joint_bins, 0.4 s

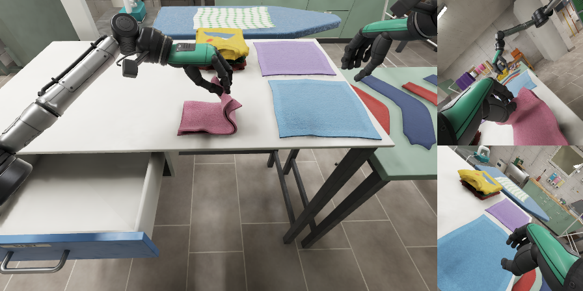R joints 84 68 -65 94 78 -62 17, 599 -323 1021, 7 9 -99, 98 18 8, 31, tips 15 24 124, 21 70 125, 4 70 125, -13 70 122, -28 72 109. L joints 68 27 -49 75 113 -68 -61, 561 -5 991, 1 -49 -87, 0 87 -49, 0, tips 20 -46 121, 22 -62 127, 4 -58 126, -12 -51 121, -28 -53 109. Torso joints 236. Base. Head 0 42. Camera 141 0 1284, 65 0 -76, 0 -100 0

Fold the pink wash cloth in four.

128 128 128 128 128 128 128 84 128 128 128 128 128 128 128 128 128 128 128 128 128 128 128 106 136 147 124 147 123 98 0 128 128 128 128 128 128 128 128 128 128 128 128 128 128 128 128 128 128 128 128 128
